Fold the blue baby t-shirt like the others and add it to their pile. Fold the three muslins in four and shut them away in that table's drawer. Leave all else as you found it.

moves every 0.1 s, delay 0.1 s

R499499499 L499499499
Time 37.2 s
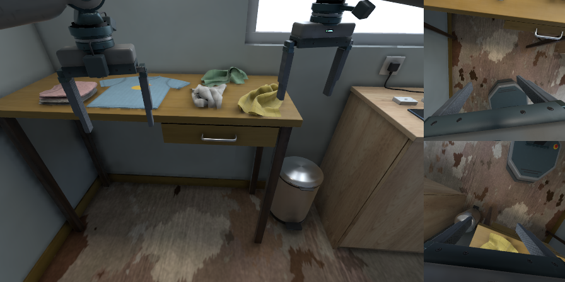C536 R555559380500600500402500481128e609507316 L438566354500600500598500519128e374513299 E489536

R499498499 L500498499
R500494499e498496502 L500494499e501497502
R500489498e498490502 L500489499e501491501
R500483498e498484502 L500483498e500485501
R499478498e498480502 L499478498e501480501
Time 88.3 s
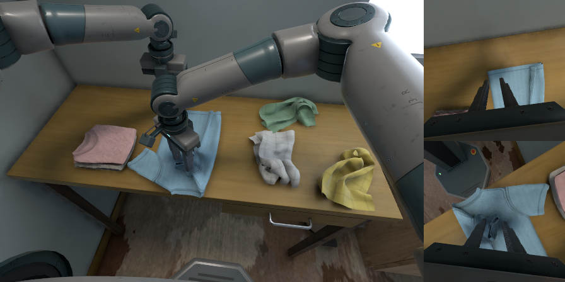C553 R469641333501600500428501570047e548545333 L456628387500600500599500489031e388544338 E507553

R488499511
R488499511
R488499512
R488499512
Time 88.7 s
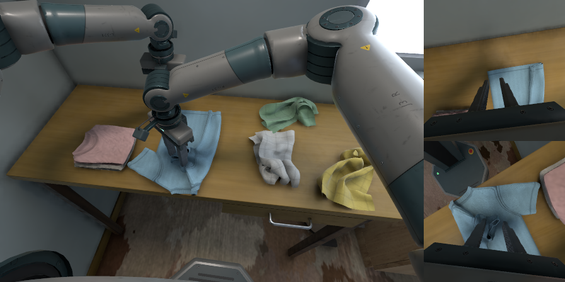C553 R464641338501600500428501570047e544546333 L456628387500600500599500489031e388544338 E507553

R489499510
R491499508
hold
hold
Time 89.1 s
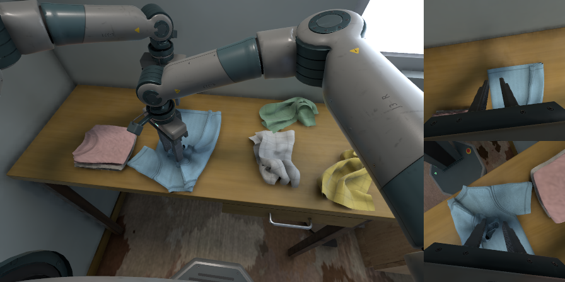C553 R460641342501600500429501570047e541548333 L456628387500600500599500489031e389544338 E507553

hold
hold
hold
R496492500500499501497 L501501499
R491485500500498501493 L501504499
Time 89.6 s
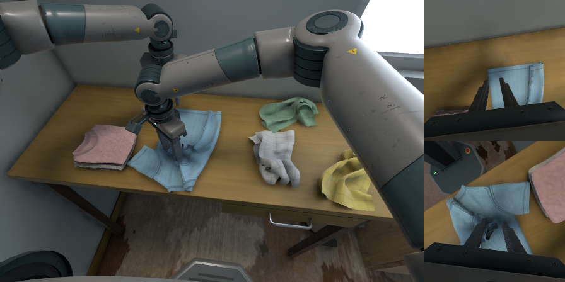C553 R460641342501600500428501570047e540548333 L456628387500600500599500489031e388544338 E507553

R483479499500497500500 L501507499e504502502
R478478498500496500497 L500510498
R471484497501496500500 L500510498
R466491495501496500497 L501511499
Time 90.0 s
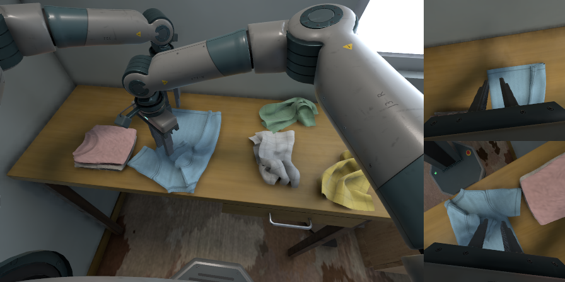C553 R454635342500600500426500567037e536545332 L456631387500600500599500489031e389545338 E507553

R462496492500496500500 L501511499
R462499490500496500500 L501511499
R468501490 L501512499
R478505491501498501500 L501511499
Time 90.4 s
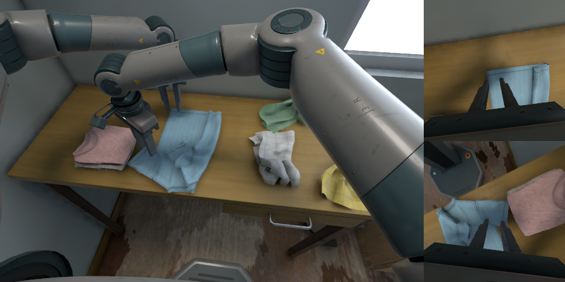C553 R441634340501600499423501564034e524546330 L456635387500600500599500489031e389547339 E507553

R488512493 L501509499
R495518495501499501497 L501507499
R499515497500499500500
R500508498
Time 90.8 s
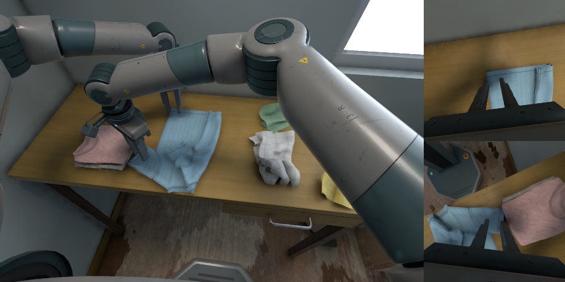C553 R436638338500600500422500562031e518549328 L457639387500600500599500489031e390549339 E507553

R500502498500500500500
hold
hold
hold
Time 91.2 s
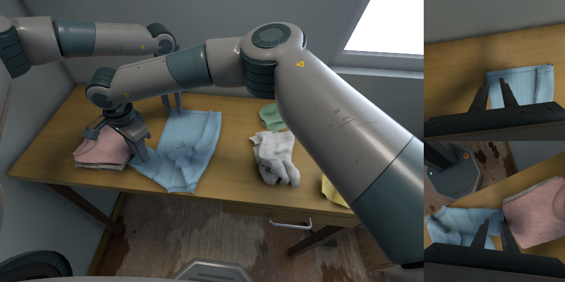C553 R436640338500600500422500562031e518550328 L457639387500600500599500489031e390549339 E507553

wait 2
R509488499500502500500 L501495499
R517478499500504500500 L501490500
R528476500500506500500 L501484501
R536482499500507500500 L501481501
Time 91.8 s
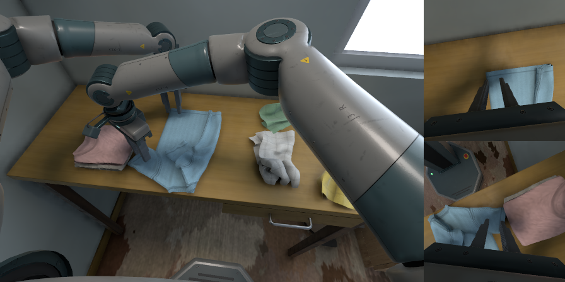C553 R438637338500600500423500564031e521548329 L457638387500600500599500489031e390549339 E507553

R542490500500508500500 L501480502
R546495500500508500500 L501481503
R546498501500508500500e542491506 L501482503
R542499501499507500500 L501485502
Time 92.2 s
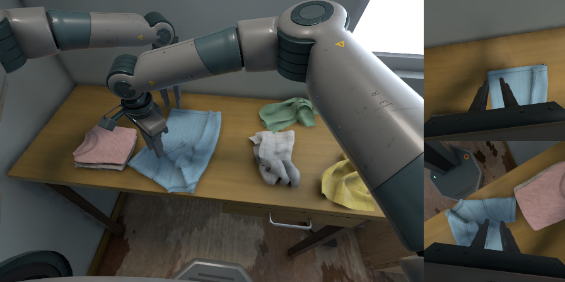C553 R451632338500600501429500570031e533543332 L457632388500600500599500489031e390546339 E507553

R529499500499505500500 L501489501
hold
hold
R501499498500500499500
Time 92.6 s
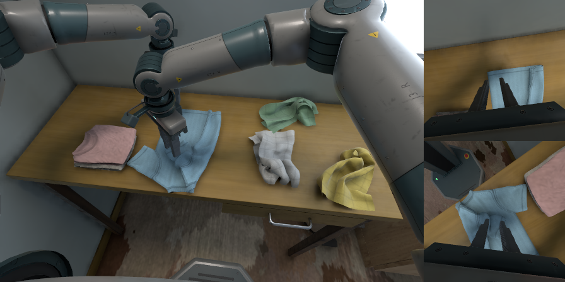C553 R462632339499600500434500575031e544541333 L456628389500600500599500489031e389544339 E507553

hold
R501499499
R501500499
R501503499
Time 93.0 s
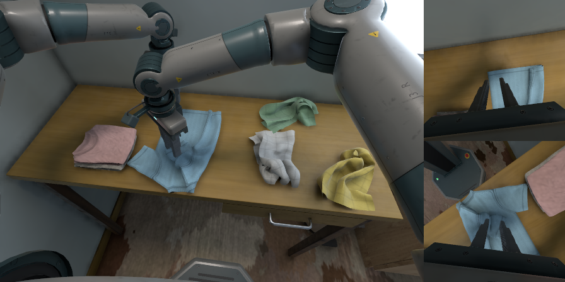C553 R462632339500600500434500575031e543540333 L457628389500600500599500489031e390544339 E507553

R500506499
R500508500
R500509500
R500510500
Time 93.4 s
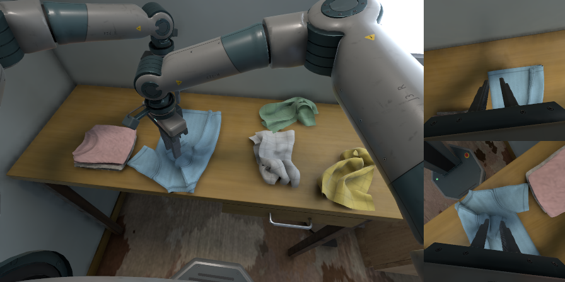C553 R462634339500600500434500575031e543542333 L456628389500600500599500489031e390544339 E507553

R500511500
R500511500
R500511500
R500510500
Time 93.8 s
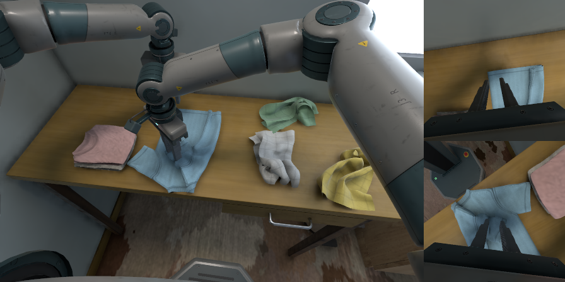C553 R462638339501600500434500575031e542544333 L456628389500600500599500489031e390544339 E507553

R500509500
R501508499
R501506499
hold
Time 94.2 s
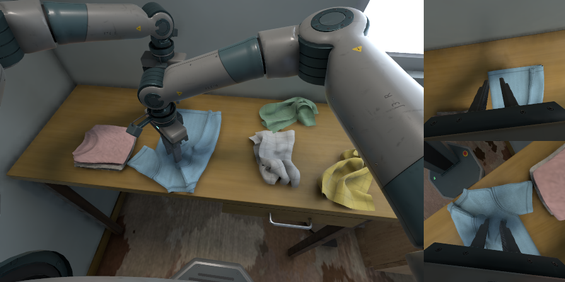C553 R462642339500600500434500575031e542547333 L457628389500600500599500489031e390544339 E507553

hold
R501501499500500500494
hold
hold
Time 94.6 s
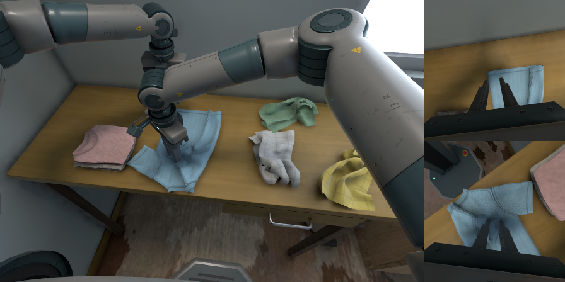C553 R462642340500600500434500575025e542547333 L456628389500600500599500489031e390544339 E507553

L501499499
R501500499500500500495
hold
R501500499501500500494
hold
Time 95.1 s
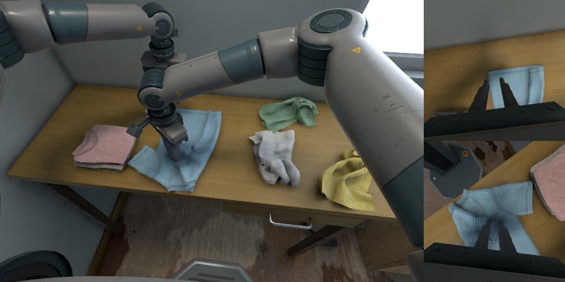C553 R462642339501600500434501575021e542547333 L457628389500600500599500489031e390544339 E507553

hold
hold
R501500499500500501495
hold
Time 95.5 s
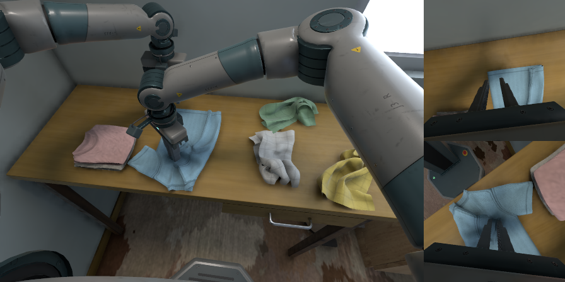C553 R462642339501600500434500575015e541547333 L457628389500600500599500489031e390544339 E507553

hold
R501500500500500500500
R501500500500500500495
R501500499500500500495
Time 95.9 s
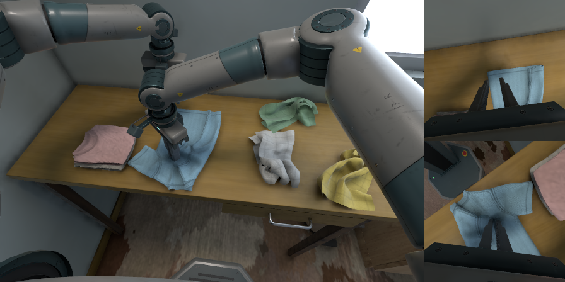C553 R462642339500600500434500575011e542547333 L457628389500600500599500489031e390544339 E507553

hold
R501500499
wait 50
R503495497500498500500
R505489495500496500500
R507484493500495500500
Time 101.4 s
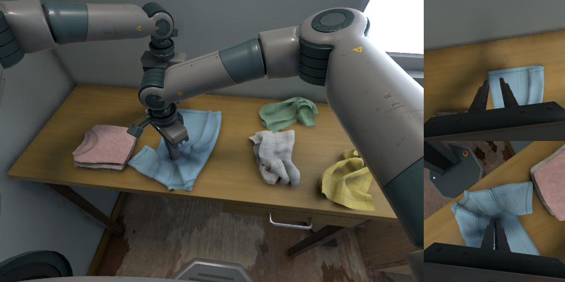C553 R462641339500600500433500574005e542547333 L457628389500600500599500489031e390544339 E507553

R508481493500494500500
R508480492500494500500
R508482493500494500500
R506488495
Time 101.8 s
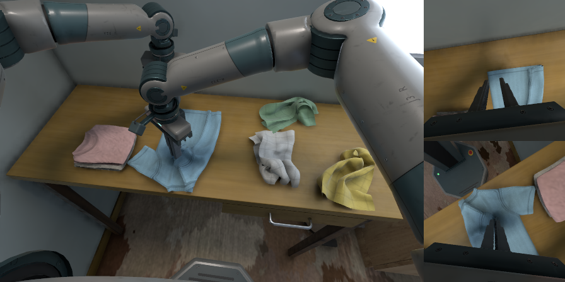C553 R464635337500600500428500569005e545543333 L457628389500600500599500489031e390544339 E507553

R503494497
hold
hold
hold
hold
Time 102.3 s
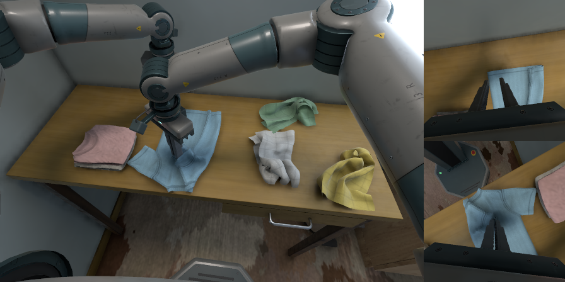C553 R465633336500600500426500568005e546541333 L457628389500600500599500489031e390544339 E507553

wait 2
R505496497500498500500
R509493494500495500500
R514488491500492500500
R518486489500490500500
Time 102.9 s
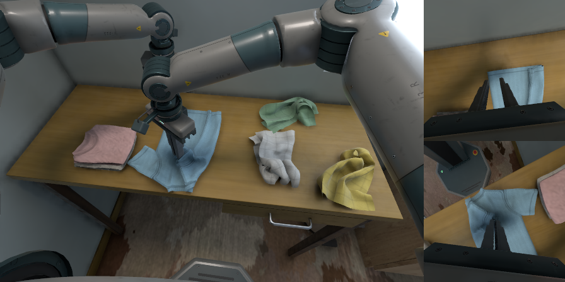C553 R467632335500600500424500565005e548540333 L457628389500600500599500489031e390544339 E507553

R522485488500488500500
R524486487500487500500
R525487487500487500500
R526489488500486500500
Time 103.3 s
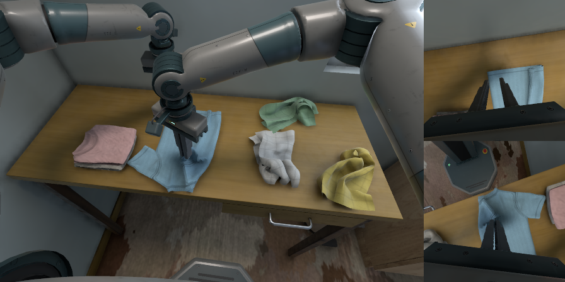C553 R474627332500600500416500554005e554537333 L457628389500600500599500489031e390544339 E507553

R526492489500486500500
R527494489500486500500e525494497
R527495489499487500500
R528496490499487500500
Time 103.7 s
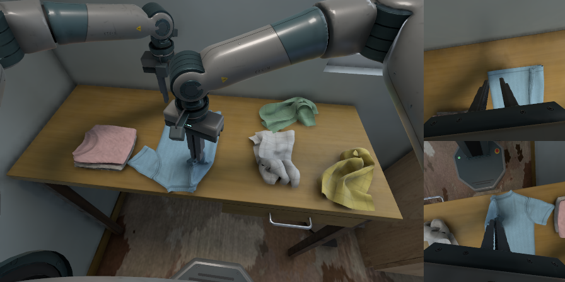C553 R483625328500600501408500539005e563535332 L456628389500600500599500489031e390544339 E507553

R529497490500487499500
R529497491500487499500
R528498491500487499500
R527498492500487500500
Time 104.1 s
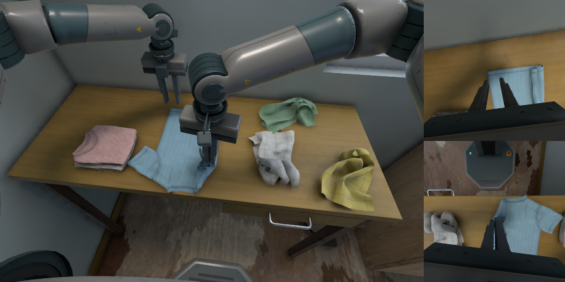C553 R492624325500600500403500525004e572533330 L456628389500600500599500489031e389544339 E507553

R523499493500489500500
R519499495500492500500
hold
R506499498
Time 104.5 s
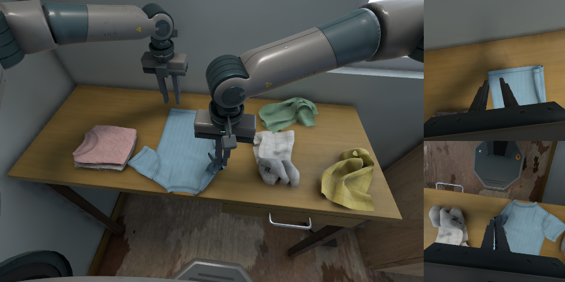C553 R499624323500600500401500513004e580533328 L456628389500600500599500489031e389544339 E507553

hold
hold
hold
hold
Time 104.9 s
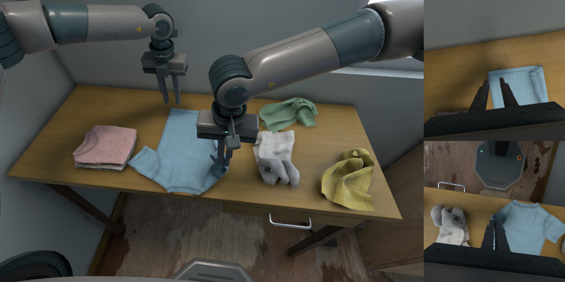C553 R500624323500600500401500512004e581533328 L456628389500600500599500489031e389544339 E507553

hold
R500499499500499500500
hold
R504503498
R509509498
R513515497e510508498
R514517498
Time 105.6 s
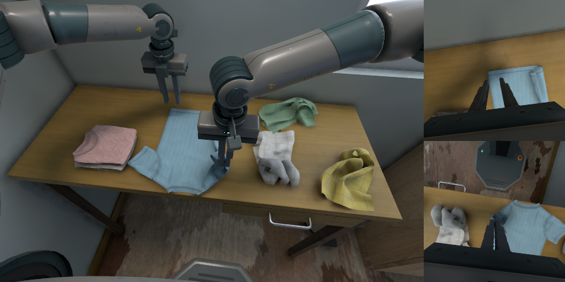C553 R501625323500600500401500511004e582534328 L456628389500600500599500489031e390544339 E507553

R508512498500502498500
R500505499500504494500
R489498500500506491500
R481495500500507489500
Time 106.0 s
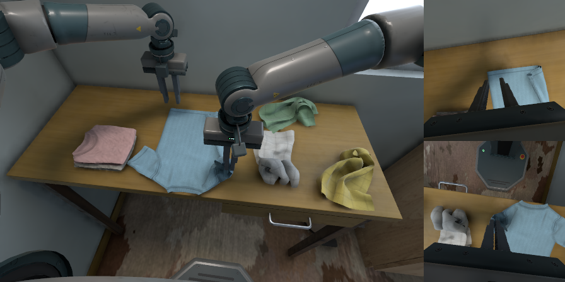C553 R504630323502600500401502513004e582535328 L456628389500600500599500489031e389544339 E507553

R476494501500508488500
R475494501500508488500
R476496501500508489500
R478498501501508491500
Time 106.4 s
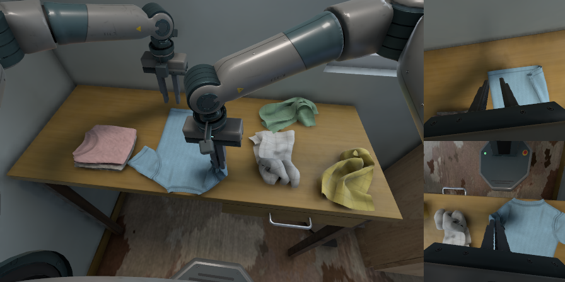C553 R497628324516599499404516522004e566533331 L456628389500600500599500489031e390544339 E507553

R480501502502509492500
R480503502503510492500
R481505502503511492500
R481506502503511492500
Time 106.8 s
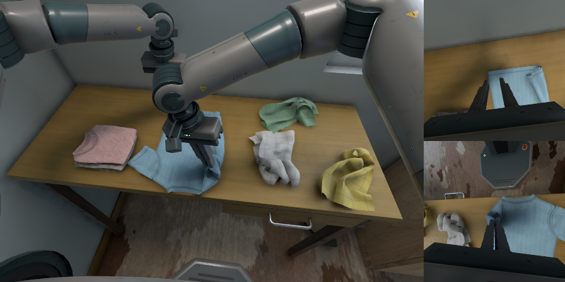C553 R489628325527596498409526532004e550533332 L456628389500600500599500489031e390544339 E507553

R482507503503510493500
R483508502503510493500
R484510502503511494500
R485512502504511495500
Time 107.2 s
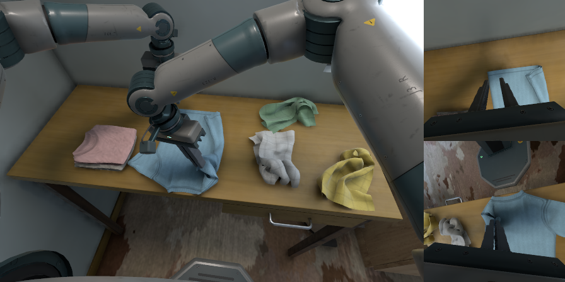C553 R483631326535594496417533544004e538535331 L457628389500600500599500489031e390544339 E507553

R486513502504511496500
R488513501504510496500
R491512501504508497500
R493510501504506498500
